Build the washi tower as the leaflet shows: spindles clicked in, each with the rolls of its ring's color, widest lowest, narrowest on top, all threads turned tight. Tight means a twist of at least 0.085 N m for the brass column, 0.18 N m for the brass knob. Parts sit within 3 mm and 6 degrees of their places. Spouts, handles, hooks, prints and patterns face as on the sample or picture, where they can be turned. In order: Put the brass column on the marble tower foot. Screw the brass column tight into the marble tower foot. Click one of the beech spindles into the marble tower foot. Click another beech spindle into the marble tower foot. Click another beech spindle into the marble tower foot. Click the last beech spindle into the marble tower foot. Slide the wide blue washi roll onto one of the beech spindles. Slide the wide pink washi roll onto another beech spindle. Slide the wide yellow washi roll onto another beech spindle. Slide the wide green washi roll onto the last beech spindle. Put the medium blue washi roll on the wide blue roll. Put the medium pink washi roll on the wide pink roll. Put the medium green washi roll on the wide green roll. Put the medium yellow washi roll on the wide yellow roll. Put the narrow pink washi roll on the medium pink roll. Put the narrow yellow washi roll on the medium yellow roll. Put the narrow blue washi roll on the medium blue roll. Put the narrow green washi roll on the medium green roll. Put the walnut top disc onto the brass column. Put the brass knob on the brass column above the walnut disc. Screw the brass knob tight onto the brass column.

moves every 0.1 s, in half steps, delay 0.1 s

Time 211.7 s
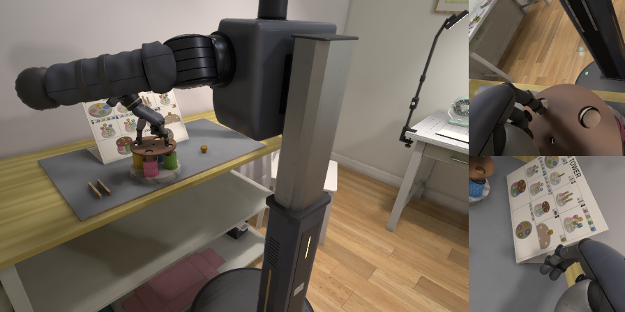C527 R490575563500600500401500485054t515512625i524581625m507582626r490540566l478540559e590543561 L434605480500600500400500502054t515501625i515408626m506455565r490459558l478459552e395542409

L501504498500502500500t500498500i500502500
Lt500501500i500499500r500501500
L500500500t500502500i500498500r500501500
L500500500t500503500i500496500
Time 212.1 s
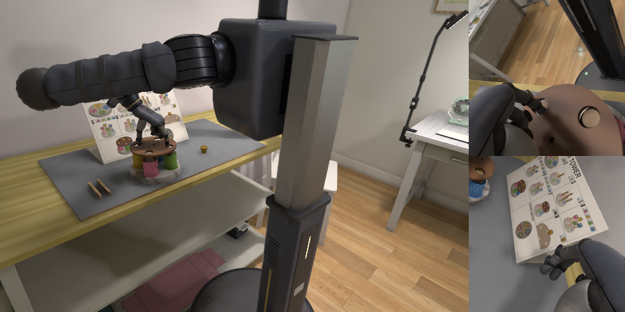C527 R490575563500600500401500485054t515512625i524581625m507582626r490540566l478540559e590543561 L434606480500600500400500503056t515503624i515407625m506455565r490459558l478459552e395542409

hold
Lt500500501
L500498500
L500488500t500499500
